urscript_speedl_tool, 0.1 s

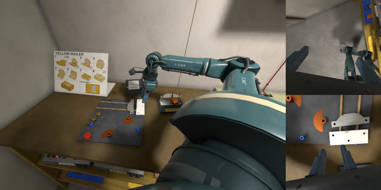R 4 371 465, -21 98 -3, -15 0 99, 33. L -559 141 -150, 0 100 0, 67 0 74, 110. Base. Head -48 37. Camera 500, 0 60 80, 100 0 0

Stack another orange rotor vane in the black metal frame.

speedl(in_tool([0.182, -0.121, 0.086, 0.04, -0.01, -0.16]), a=5) # right
rq_move(179) # right
speedl(in_tool([0.000, 0.000, 0.000, 0.00, 0.00, 0.00]), a=5) # left
rq_move(0) # left
set_base([0.000, 0.000, 0.00])
set_head([0.00, 0.00])
